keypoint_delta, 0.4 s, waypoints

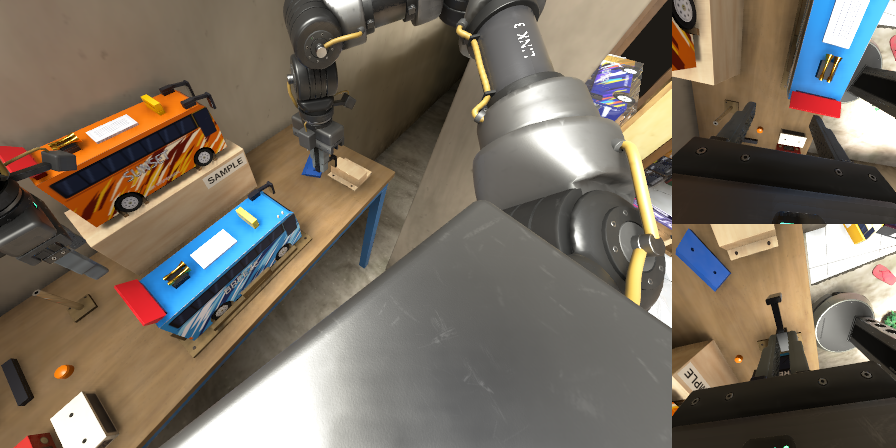R -39 422 467, 0 100 1, 78 0 -63, 13. L -408 358 183, 0 100 0, 78 0 -63, 76. Base. Camera 630, 0 83 56, 100 0 0

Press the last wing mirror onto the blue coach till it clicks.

R435498414511499491490499507 L500500500 B500500500
